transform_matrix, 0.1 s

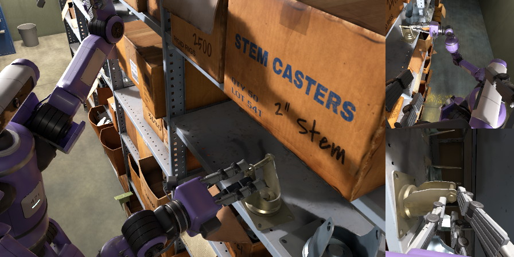R 674 27 106, 63 78 1, 20 -17 97, 16. L 195 191 379, 51 -60 -61, -52 -79 34, 128. Camera 723 -506 643, -24 76 -60, 95 30 0
right matrix: -0.753 0.199 0.628 0.674 0.605 -0.168 0.779 0.027 0.260 0.965 0.007 0.106; gripper: 0.016
left matrix: 0.685 -0.517 0.513 0.195 -0.141 -0.785 -0.603 0.191 0.715 0.341 -0.611 0.379; gripper: 0.128

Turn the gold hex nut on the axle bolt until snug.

right matrix: -0.552 0.530 0.644 0.671 0.489 -0.420 0.765 0.029 0.676 0.737 -0.028 0.101; gripper: 0.013
left matrix: 0.685 -0.518 0.513 0.195 -0.141 -0.785 -0.603 0.191 0.715 0.341 -0.611 0.379
